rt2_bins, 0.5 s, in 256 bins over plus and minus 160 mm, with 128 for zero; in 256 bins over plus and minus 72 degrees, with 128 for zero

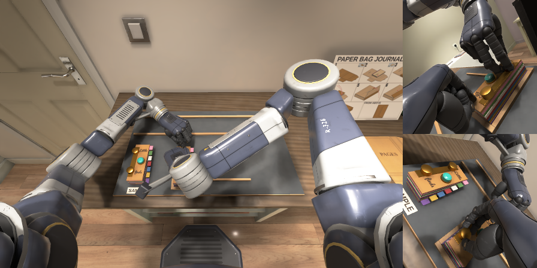R 323 84 956, -1 1 -100, 90 44 0, 13, tips 12 33 124, 25 63 125, 5 59 124, -10 43 56, -22 41 51. L 426 65 946, -36 -36 -86, 49 71 -50, 0, tips 21 -44 81, 17 -50 125, 6 -44 74, -10 -40 66, -22 -39 59. Base. Head 0 54. Camera 106 0 1474, 58 0 -81, 0 -100 0

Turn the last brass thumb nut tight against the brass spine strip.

0 128 128 129 127 128 98 255 125 119 132 129 134 130 128 131 129 128 128 128 128 129 128 128 128 128 128 128 128 255 128 128 128 128 128 128 128 128 128 128 128 128 128 128 128 128 128 128 128 128
